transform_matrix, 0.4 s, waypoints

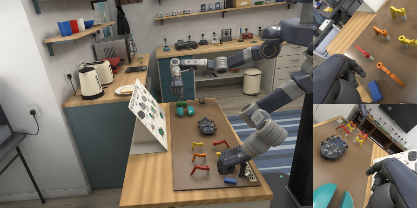R 598 -202 941, 0 25 -97, 0 97 25, 62, tips 15 -6 124, 15 99 125, 6 44 74, -10 40 66, -22 39 59. L 456 385 874, 0 0 -100, -95 32 0, 35, tips 15 -12 125, 15 -81 125, 6 -44 74, -10 -40 66, -22 -39 60. Base. Camera 643 1006 1480, 8 -90 -42, -99 -4 -12
right matrix: -1.000 -0.002 0.000 0.598 -0.002 0.968 0.252 -0.202 -0.001 0.252 -0.968 0.941; gripper: 0.062; thumb: 0.015 -0.006 0.124; index: 0.015 0.099 0.125; middle: 0.006 0.044 0.074; ring: -0.010 0.040 0.066; little: -0.022 0.039 0.059
left matrix: -0.320 -0.948 0.005 0.456 -0.948 0.320 -0.001 0.385 0.000 -0.005 -1.000 0.874; gripper: 0.035; thumb: 0.015 -0.012 0.125; index: 0.015 -0.081 0.125; middle: 0.006 -0.044 0.074; ring: -0.010 -0.040 0.066; little: -0.022 -0.039 0.060
base: 0.000 0.000 0.000

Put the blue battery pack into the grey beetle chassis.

right matrix: -1.000 -0.002 0.000 0.598 -0.002 0.968 0.253 -0.202 -0.001 0.253 -0.968 0.941; little: -0.021 0.039 0.059
left matrix: -0.319 -0.948 0.005 0.455 -0.948 0.319 -0.001 0.385 0.000 -0.005 -1.000 0.846; middle: 0.006 -0.044 0.075; little: -0.020 -0.039 0.060
